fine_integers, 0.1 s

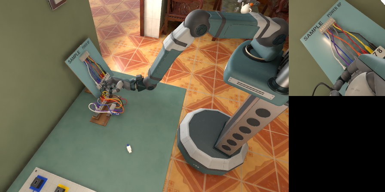R 587 525 81, 19 98 -4, 98 -19 0, 0, tips 18 36 107, 19 53 108, 7 45 62. Base. Camera 117 841 704, 36 -51 -78, -81 -59 1
58686,52539,8069,-13758,-11378,-13237,0,1824,3558,10666,1893,5269,10810,678,4490,6238,0,0,0

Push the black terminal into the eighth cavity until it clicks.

58663,53857,7765,-13627,-11444,-13184,0,1918,4525,10246,2070,4407,10252,675,4495,6232,1,0,0
